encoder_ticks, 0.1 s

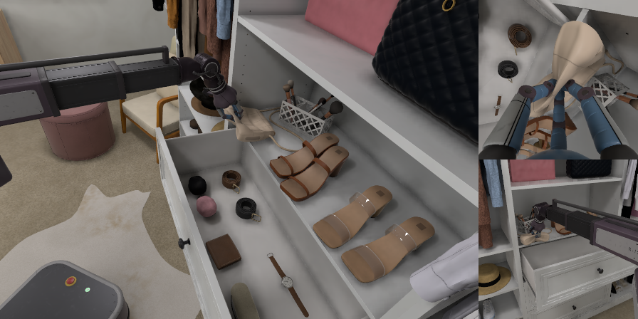R joints 35 142 142 -5 -59 10, 734 -508 338, 38 -36 -85, 61 -60 52, 0, tips 0 -9 148, 5 4 149, -4 4 148. Torso joints 792. Camera -138 -801 917, 73 22 -65, 37 -92 10
2451,142,142,1992,1380,2164,0,0,-9,148,5,4,149,-4,4,148,792

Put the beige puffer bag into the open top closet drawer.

2453,88,88,2018,1509,2101,52,0,26,123,-34,-20,109,33,-19,109,792
